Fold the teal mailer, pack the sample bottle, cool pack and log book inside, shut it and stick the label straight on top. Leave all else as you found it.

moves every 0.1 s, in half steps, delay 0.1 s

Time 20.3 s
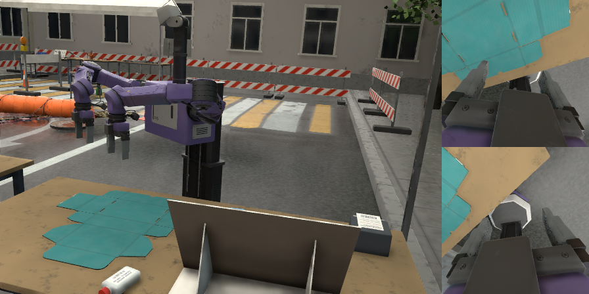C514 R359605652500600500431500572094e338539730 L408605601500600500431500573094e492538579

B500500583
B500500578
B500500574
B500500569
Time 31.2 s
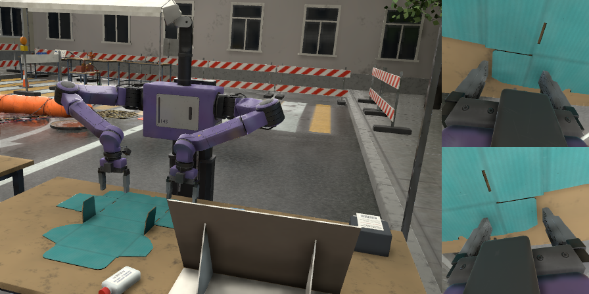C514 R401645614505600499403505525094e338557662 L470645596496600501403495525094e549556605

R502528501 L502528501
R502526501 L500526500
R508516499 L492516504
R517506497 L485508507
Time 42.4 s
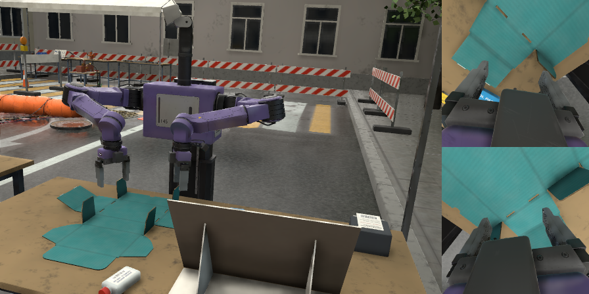C514 R411626583501600501438501422094e355556644 L469624583498600493477506597094e550553606

R565532483497440500500 L474512585494570495500e488510493
R545540489497462500500 L484510563497544498500e495504496
R530548493 L494506532e494504498
R515574496
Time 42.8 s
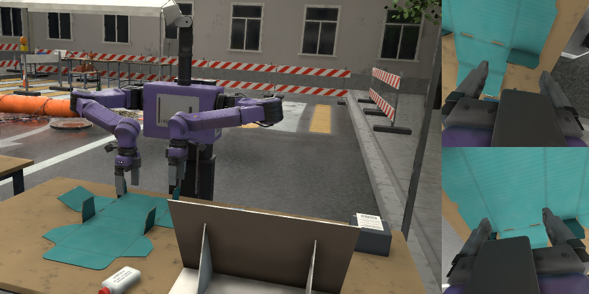C514 R423631580500600500474500404094e364562637 L465626597498599490523511597094e548554605

R507600498 L500500500
R500594500e511550498
R500566500
R500542500
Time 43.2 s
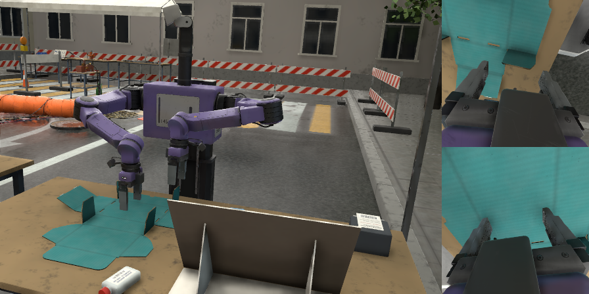C514 R425644579500600500475500403094e367569636 L465626598497599490525510596094e548554605

R499534502
R500528503
hold
hold
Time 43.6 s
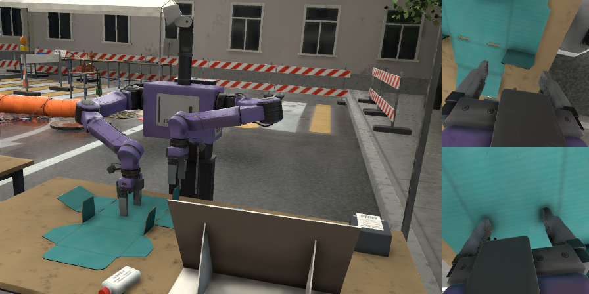C514 R425649579500600499475500403094e368572636 L465626599497599490525511596094e548554605

hold
hold
L499502494
L499502492
hold
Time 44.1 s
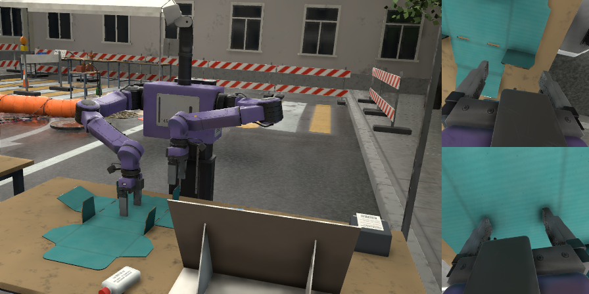C514 R425650579500600500475500403094e368572636 L465626598497599490525511596094e548554605

hold
hold
L499528494
L499554494
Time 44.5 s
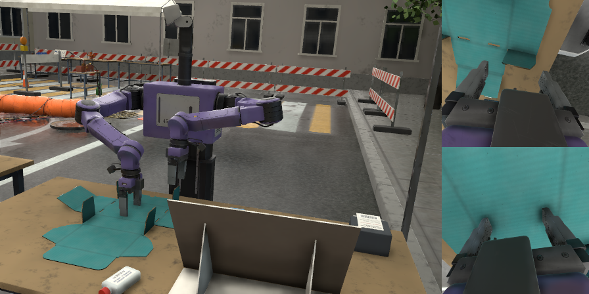C514 R425650579500600500475500403094e368572636 L464626598497599490525511596094e548554605

L499574494e490540493
L499572492
L498550489
L496524482
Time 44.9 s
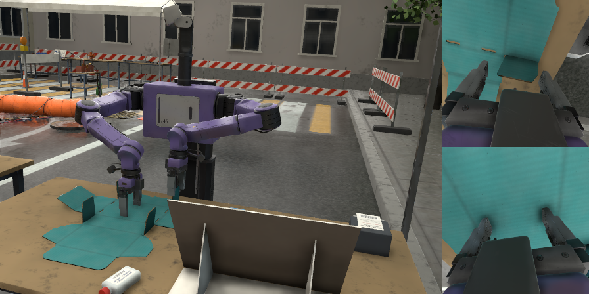C514 R425650579500600500475500403094e368572636 L464638597497599490525510596094e547560604

L495496476
L493480472
L492468464
R500528503 L489464457
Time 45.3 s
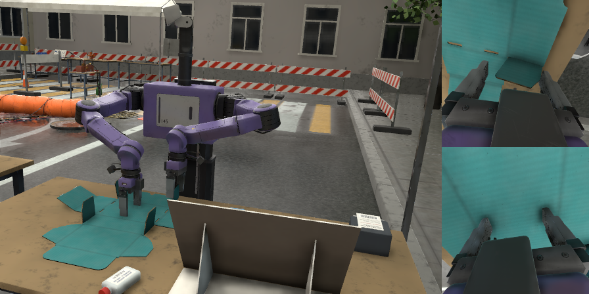C514 R425650579500600500475500403094e368572636 L464637595497600491525510596094e546561604

L486466448
L485468439e488490496
L484476434e486496495
L482484430e485502494
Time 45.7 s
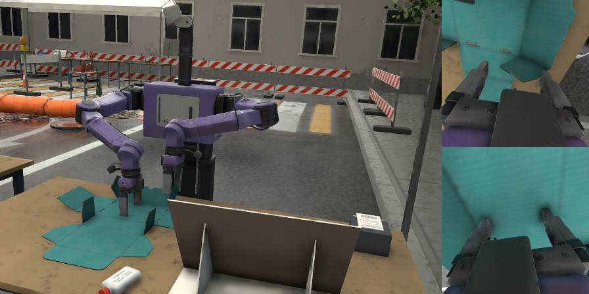C514 R425650579500600499475499403094e368572636 L462631589497600491525509596094e544557603

L482494427e479506492
L482504427
L482514430
L485520437
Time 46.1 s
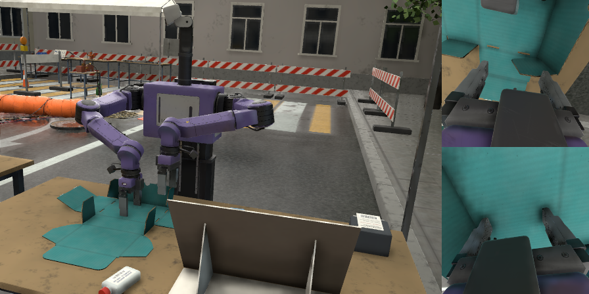C514 R425650579500600499475499403094e368572636 L458628576498600491525509596094e540558602

L488524449
L491522461
L495518476
hold
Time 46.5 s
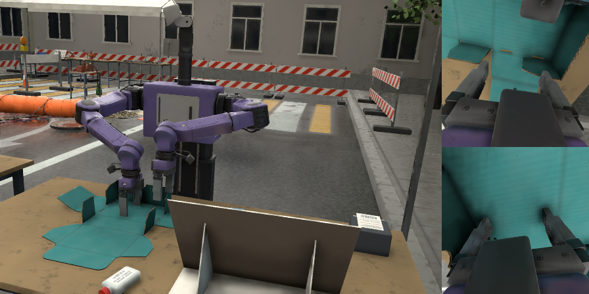C514 R425650579500600500475500403094e368572636 L456630569498600492525509596094e535559600

hold
R500482503502500501472
R502436504e489464502
R503390500500500500500e481442506 L499512492494498501500
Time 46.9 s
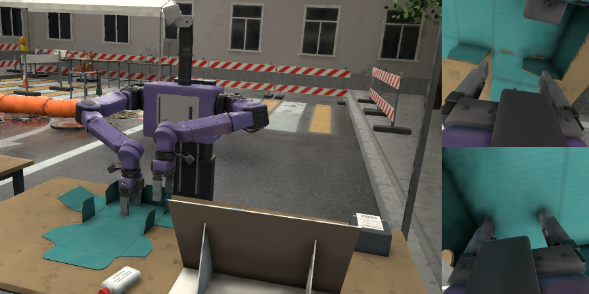C514 R426648580500600501476500403068e368571635 L456630568498600492525508596094e535559600

R503374500e484436505 Le502502501
R504398505e488444506
R503430512e490460507 Le507512500
R506458522e486476509
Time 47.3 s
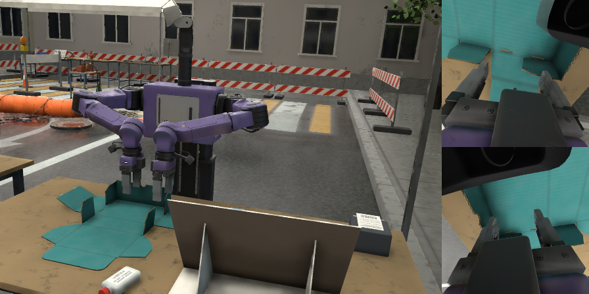C514 R426628581500600500475500403066e365561636 L456630568498600492525509597094e535559600

R508478533e486482509
R513490549e482486511
R515502558
R514514552
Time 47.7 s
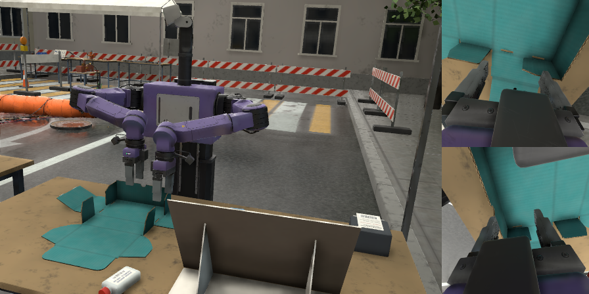C514 R428624587500600500475500403066e363557638 L456630568498600492525509597094e535560600

R508524533
R502544514
R500568500e504542495
R497598488
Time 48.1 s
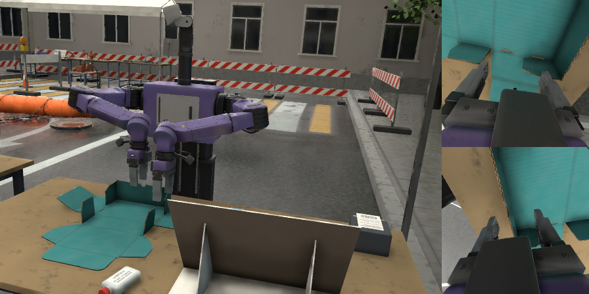C514 R429629594500600500475500403066e361557639 L456630568498600491525509597094e535560600

R494614481
R494598481
R497570488e508544499
R498548493e504532501
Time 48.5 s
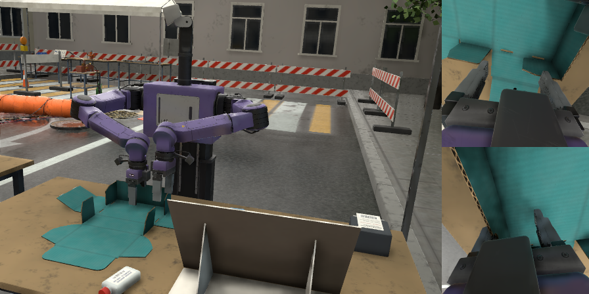C514 R429647591499600501475500403066e363567638 L456630568498600492525509597094e535560600

R498540496 L499510494
R498528496 L498492489497500500500
L496474482500500500500
L493466470503500500500
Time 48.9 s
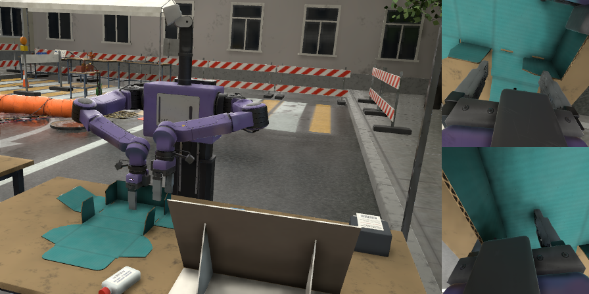C514 R429650591499600498475498403065e364571638 L456630568498600491525509596094e535560600

L491474461
R500526497 L490490443506498499500
L486500425508500499500e452512492
L480508406510500497500e430524491
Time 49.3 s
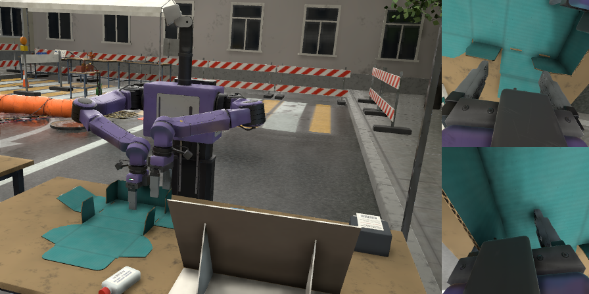C514 R429650591499600497475497403065e364571638 L455624561498600493524507597094e531557600

R498526496 L477512403510500497500
L482516420507500498500
L487520446
L495530466503500500500
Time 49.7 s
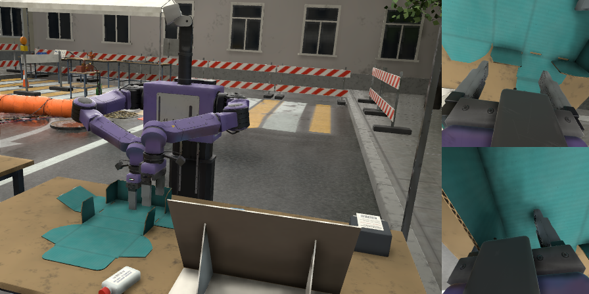C514 R429650591499600497475497403065e364570638 L451626547500600499525501597094e517561598

L497540478
L498568486
L499588494e495546504
L500574503e503536502
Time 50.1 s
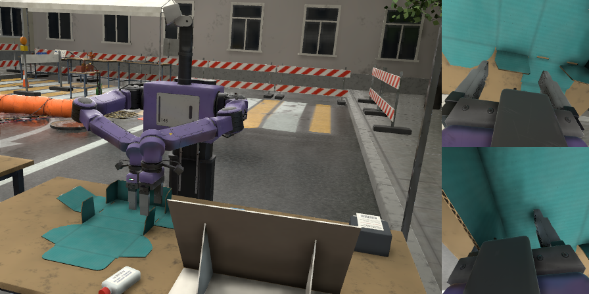C514 R429650591499600497475496403065e364570638 L451632544500600500524500597094e512565599

L503540510
L505502514
L506484519
L505472526506500499500
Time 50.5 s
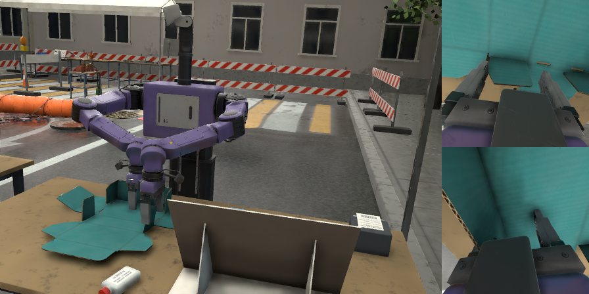C514 R429650591499600497475497403064e364570638 L451639546500600499524501597094e514569599

L508468533511500498500
L509468542514502498500
L512470548515502496490
L512476551
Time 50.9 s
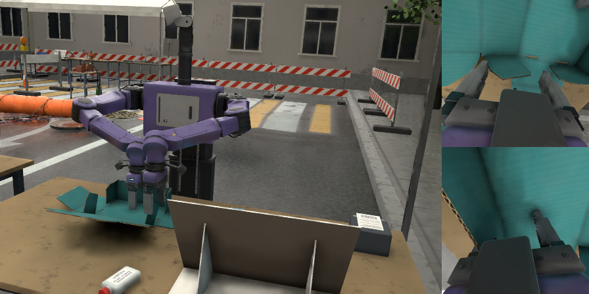C514 R429650591499600497475497403064e364570638 L453632552500600502524498597093e519564598

L511488553507500498490e536488502
L512500551503500500500
L512510551497500500500
L513518549494500501500
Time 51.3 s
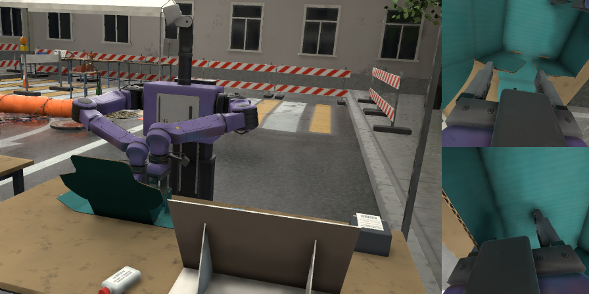C514 R429650591499600497475496403065e364570638 L454629561501600503524497597077e525561599

L511522545494500501500
L510526540
L506528532
L505524521e509510502
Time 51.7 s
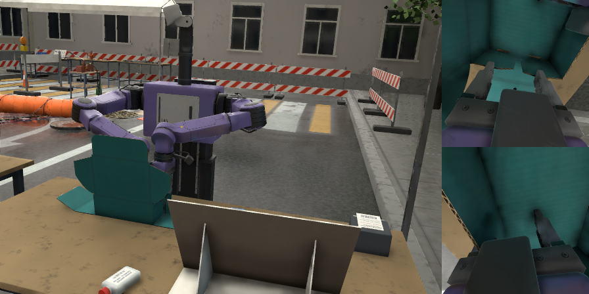C514 R429650591499600496475496403066e364570638 L456630569499600498524502597074e533560600

R498526496 L504528515504502498491e504514501
Le504514501
L502524504503500500500
hold
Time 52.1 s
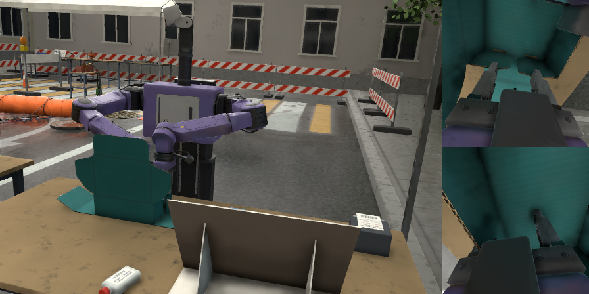C514 R429650591499600497475496403065e364571638 L457631571500600499525501597062e533560600

hold
hold
R501502506
R502474514
R504428515e486460505
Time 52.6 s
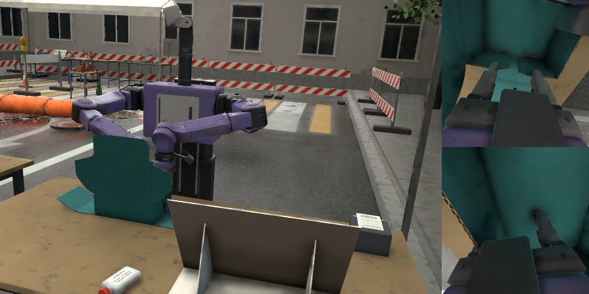C514 R429650591499600497475496403065e364571638 L457631571500600499525501597062e534560600

R502386511e482440507 Le500508500
R491382506e478436513
R479404502e475448517
R457436501
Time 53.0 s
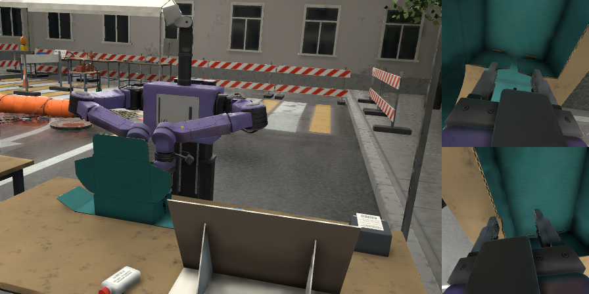C514 R429634593500600499475499403066e361562639 L457631571500600499525501597063e534560600

R438460499502508497460
R408478500509534487460
R386490500515562476460e416508574
R367498499521582468475e413514588
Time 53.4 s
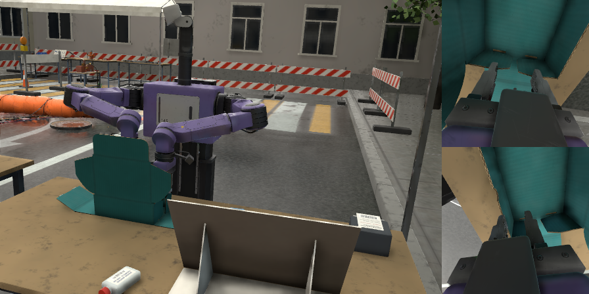C514 R419625594502600501469501405025e353557645 L457631571499600499525501597062e534560600

R361504500523590465500e417522596
R361512497523594465500e430522595
R362518495523594465500e441522593
R362532495523594465500e453526584
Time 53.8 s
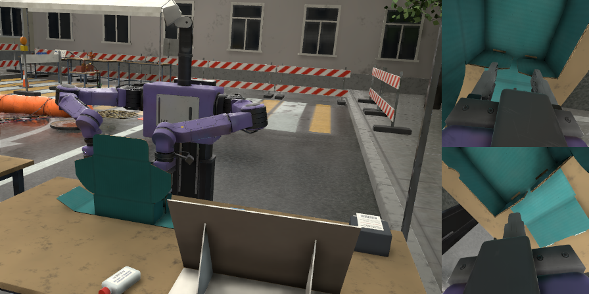C514 R395624594526596506428523435000e338560662 L457631571500600499525501597063e534560600

R364538492522592464500e464526576
R367542492520590465500e473526567
R374544492521586468500e481524556
R400544494517566477500
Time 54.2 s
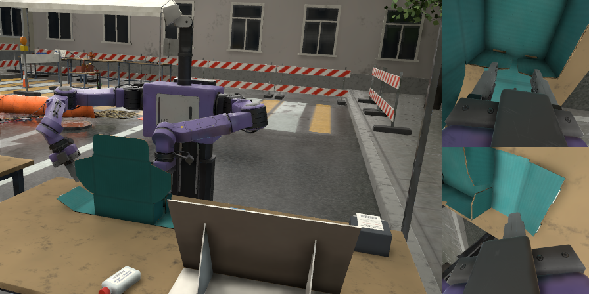C514 R370630593548587497413548488000e331564676 L457631571500600499525501597062e534560600

R432546495511542485500
R469554492
R492562494501506498500
R504556495
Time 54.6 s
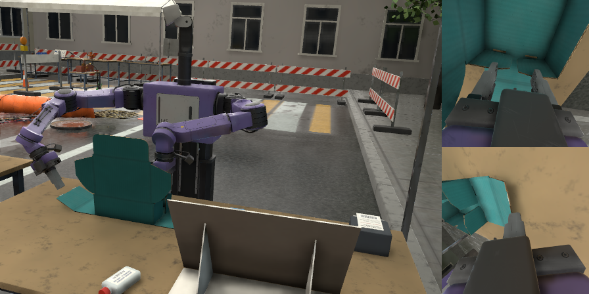C514 R356638593556582487420557519000e329568680 L457631571500600499525501597063e534560600

R508540496
R526522492
R545508486
R541492488
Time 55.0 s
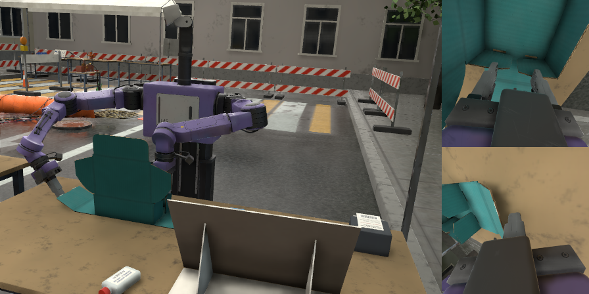C514 R357646592556582486420557519000e330570677 L457631571500600499525501597062e534560600

R524476491
R527462490500500497500
R545456486499500494516
R557460483e501496498
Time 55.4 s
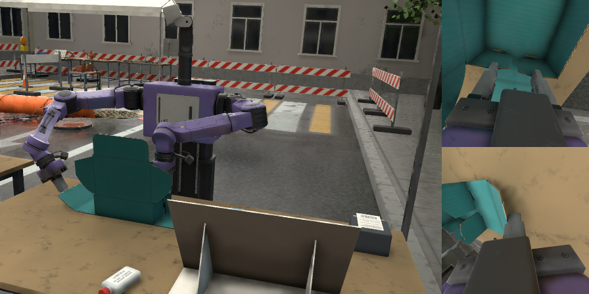C514 R363644591555582486420557519000e331569677 L457631571500600499525501597062e534560600

R556470484499500494532e502500494
R551476485499500494500
R547480487499500494524
R545478486499500492500
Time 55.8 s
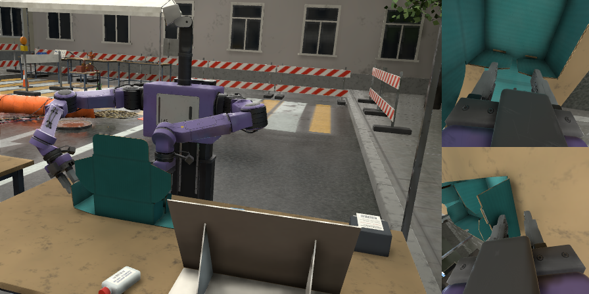C514 R373636588558580485422560519032e331568676 L456631571500600499525501597062e534560600

R545478486497500490521
R548482486498500489500
R551486485498500489508
R557494483499500492500
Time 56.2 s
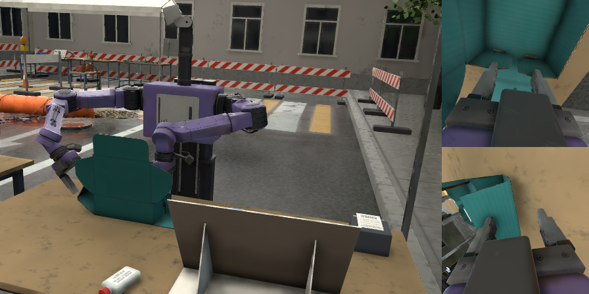C514 R380632587562577484425564518076e331567674 L456631571500600499525501597062e534560600

R563496482498498493492
R566496481498498499500
R567496480498498503482e515502469
R563498479496500512500
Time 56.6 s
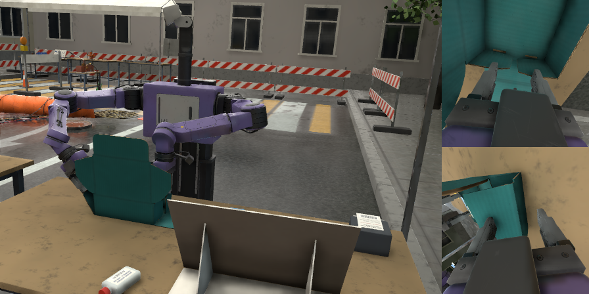C514 R390630584566573483429568517076e333567670 L456631571500600499525501597062e534560600

R558502478495500521492
R544510480495502534500
R532516484495504544500
R518522486495506554500
